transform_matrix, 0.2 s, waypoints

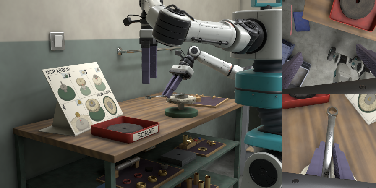R 560 -34 932, 18 62 -76, 96 -29 -2, 19. L 318 371 1075, 0 0 -100, 50 -86 0, 128. Base. Camera -477 1291 1227, 66 -73 -17, -74 -67 -1
right matrix: 0.233 0.957 0.175 0.560 0.729 -0.291 0.620 -0.034 0.644 -0.016 -0.765 0.932; gripper: 0.019
left matrix: 0.864 0.504 0.005 0.318 0.504 -0.864 0.001 0.371 0.005 0.002 -1.000 1.075; gripper: 0.128
base: 0.000 0.000 0.000

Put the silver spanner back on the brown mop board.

right matrix: 0.225 0.957 0.185 0.563 0.729 -0.291 0.619 -0.034 0.646 -0.004 -0.763 0.930; gripper: 0.001
left matrix: 0.864 0.504 0.003 0.319 0.504 -0.864 0.001 0.372 0.003 0.001 -1.000 1.075
